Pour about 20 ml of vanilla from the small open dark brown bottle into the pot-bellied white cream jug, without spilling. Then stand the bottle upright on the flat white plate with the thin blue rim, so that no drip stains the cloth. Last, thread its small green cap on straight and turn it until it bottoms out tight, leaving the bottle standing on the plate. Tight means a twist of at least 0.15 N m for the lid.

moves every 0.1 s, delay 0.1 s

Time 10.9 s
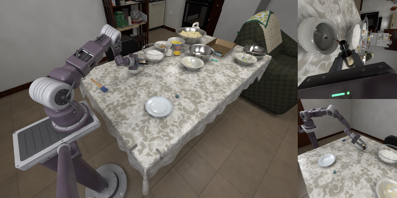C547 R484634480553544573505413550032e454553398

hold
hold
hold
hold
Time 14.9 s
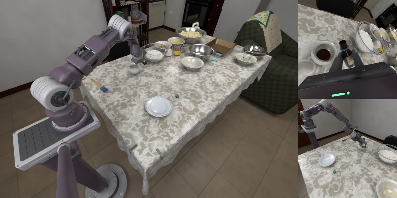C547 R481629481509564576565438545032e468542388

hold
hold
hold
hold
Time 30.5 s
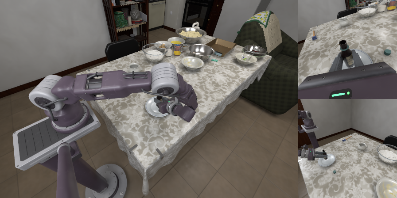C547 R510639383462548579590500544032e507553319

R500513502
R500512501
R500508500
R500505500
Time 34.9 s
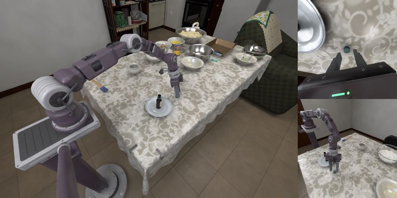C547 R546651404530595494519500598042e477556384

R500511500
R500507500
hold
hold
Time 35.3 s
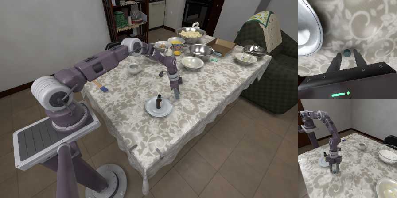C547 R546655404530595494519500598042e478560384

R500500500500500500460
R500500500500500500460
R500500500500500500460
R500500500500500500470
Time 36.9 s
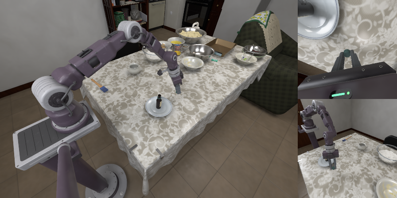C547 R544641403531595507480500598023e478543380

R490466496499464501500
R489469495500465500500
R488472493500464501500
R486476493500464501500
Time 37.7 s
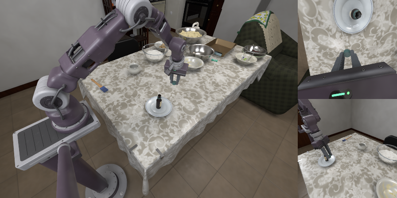C547 R533619398510595529405500532023e487519349

R478500485500464501500
R478501484500464500500
R478502484500464500500
R477503483500464501500
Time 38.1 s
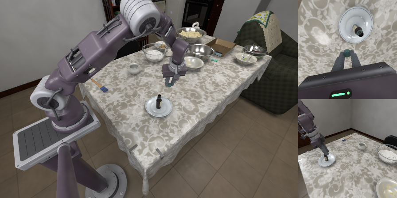C547 R524619391495595530402501481023e491519336

R477504483500464501500
R477505483500465500500
R480505485500470500500
R484505487499476500500
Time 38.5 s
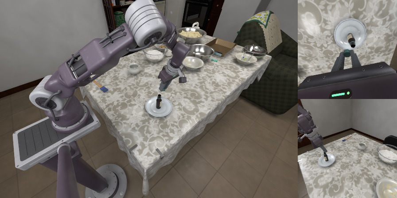C547 R514621384479595523427501432023e495523327

R489503491499483500500
R493502494500489500500
R497501497500495501500
R499501499
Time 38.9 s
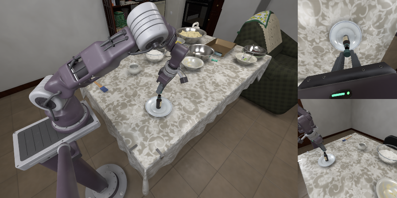C547 R511622381476595518440500420023e496524326

R500500500500500500500
hold
R500500500
R500504500
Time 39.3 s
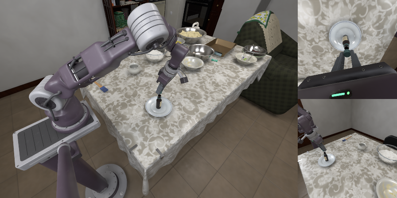C547 R511622381475595518441500419023e496524326

R500511500e505508499
R500515500
R500514500
R500511500
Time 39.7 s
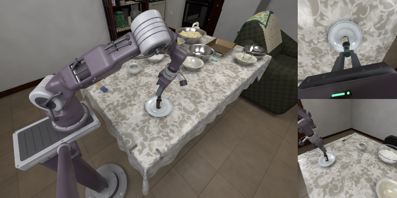C547 R510627381475595518441500419023e498527326

R500509500
R500506500500500500510
R500503500
hold
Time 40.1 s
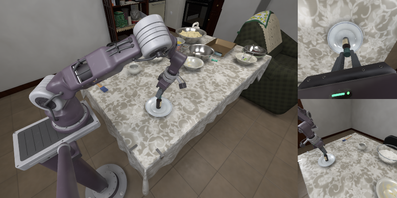C547 R510630381475595518441500419023e498529327

hold
hold
hold
R500500500498500497500
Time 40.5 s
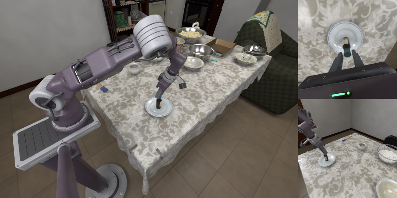C547 R511630381475595518441500419033e498529327

R501500499495500493500
R502500499492500489500
R502501498490500486500
R502501499490500486500
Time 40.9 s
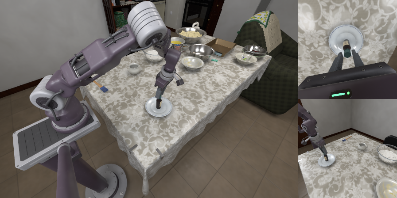C547 R511630380486599510441500420033e495524332

R502501499492500489500
R501500499495500493500
hold
hold
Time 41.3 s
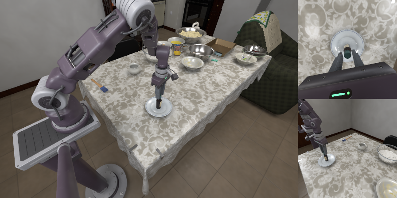C547 R511630380500600501441500420033e488518343

hold
R500500500500500500467
hold
hold
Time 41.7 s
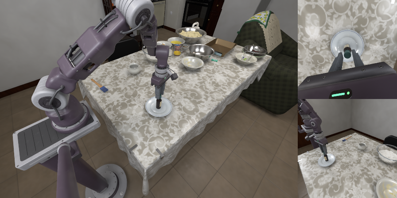C547 R511630380500600500441500420033e488517343

hold
hold
hold
hold
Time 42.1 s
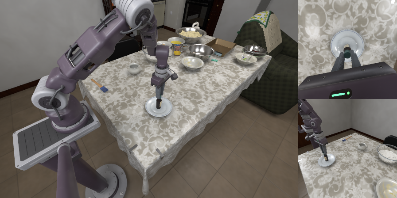C547 R511630380500600500441500420023e488517343

hold
R500502500499508500500
R500504500499518500500
R500505500500529500500
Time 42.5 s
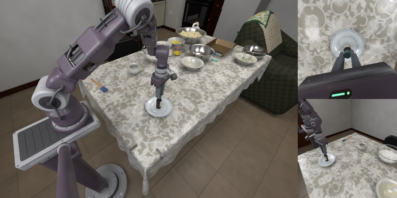C547 R512630380500600500435500424023e488517344

R500506500500538500500
R500506500500546500500
R500506500500552500500
R500506500500556500500
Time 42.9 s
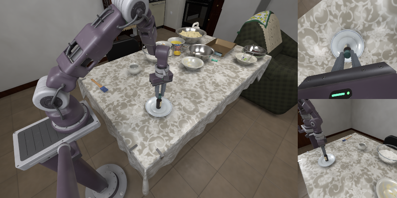C547 R512630380500600500404500472023e485516348

R500506500500556500500
R500506500500555500500
R500506500500556500500
R500506500500557500500
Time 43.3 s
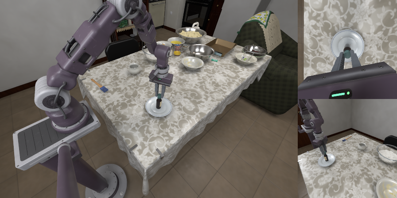C547 R512630380500600500413500549023e480515355

R500506500500556500500
R500506500500556500500
R500506500500556500500
R500506500500556500500
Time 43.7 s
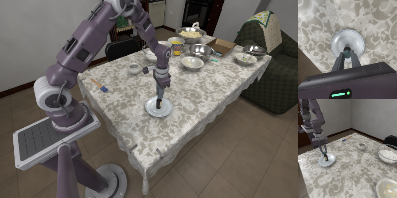C547 R512631380500600500485500599023e475516364

R500506500500555500500
R500506500500556500500e495507513
R500506500500556499500
R500507500500556499500
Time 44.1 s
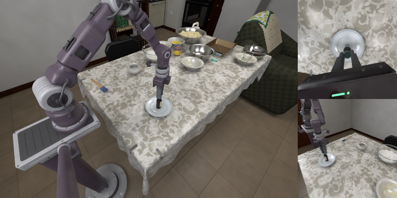C547 R512631380499600500552500586023e473517368

R500507500500556500500
R500507500500556500500
R500507500500556499500
R500507500500556499500
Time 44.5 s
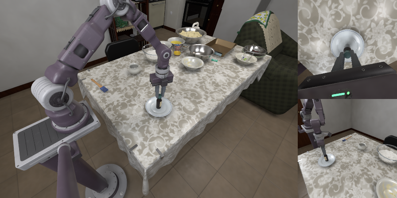C547 R512631380499600500597500522023e469520373

R500507499500555500500
R500507499499550500500
R500509500499546499500
R498514500500548500500
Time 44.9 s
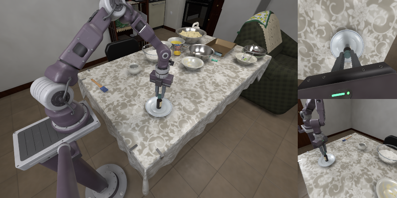C547 R512631380500600500587500451023e466523379

R498520501500552500500
R499521500499550500500
R500500500500498500500
R500498500500482500500
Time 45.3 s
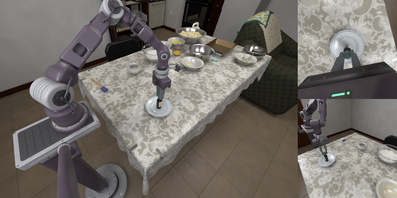C547 R512632380501600500541500409023e463528383

hold
R500501500500502500500
hold
hold
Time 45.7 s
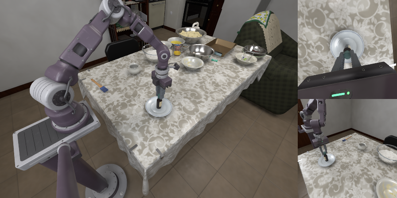C547 R512632380501600501556500417023e464526382

R500501500
R500502500500500501528
hold
hold
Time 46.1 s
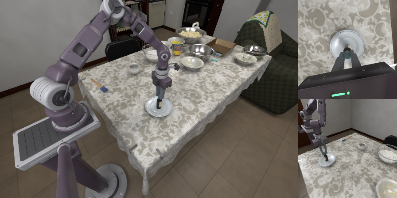C547 R512632380500600501556501417023e464527382

hold
R500499500
R500491500
R500481500
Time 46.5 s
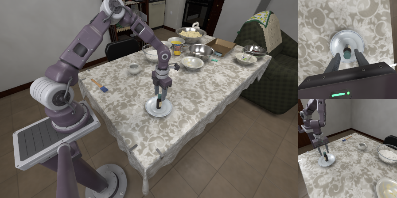C547 R512632380500600501556501417051e464527382

R500471500
R500464500
R500465500
R500471500
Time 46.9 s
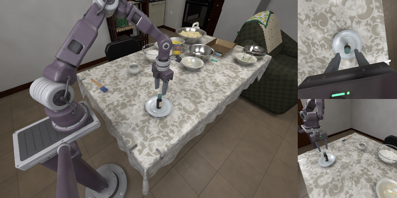C547 R512619380500600501556501417051e461520380

R500480500
R500489500
R500496500
hold
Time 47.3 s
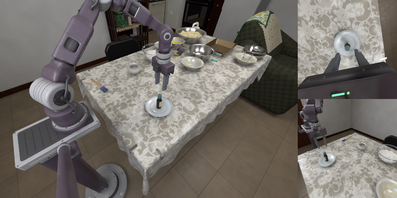C547 R512612380500600501556501417051e458516378

R500500500
hold
hold
hold
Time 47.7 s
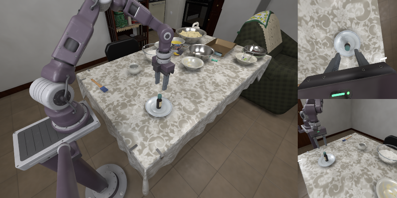C547 R512611380500600501556501417051e458516378

hold
hold
hold
hold
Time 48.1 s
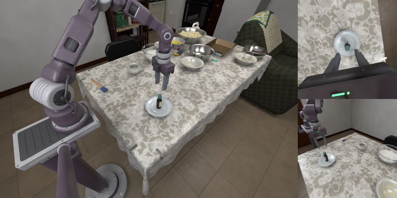C547 R512611380500600501556501417051e458516378

hold
hold
hold
hold
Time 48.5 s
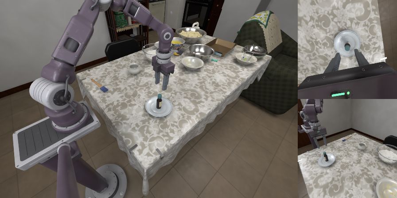C547 R512612380500600501556501417051e458516378

hold
hold
hold
hold
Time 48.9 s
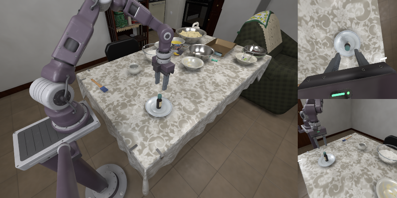C547 R512612380500600501556501417051e458516378

done
